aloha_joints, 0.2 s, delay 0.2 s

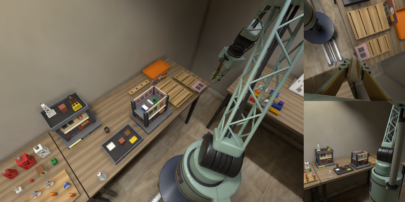R joints 109 24 124 18 31 36, -121 -595 159, 13 -9 -99, 32 -94 13, 18. Torso joints 30. Base. Camera 308 202 930, 2 -60 -80, -100 -4 1
[1.906, 0.425, 2.156, 0.310, 0.537, 0.635, 0.10, 0.030, 0.000, 0.000, 0.000]

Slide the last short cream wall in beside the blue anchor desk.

[2.027, 0.456, 2.233, 0.849, 0.517, 0.424, 0.10, 0.030, 0.000, 0.000, 0.000]
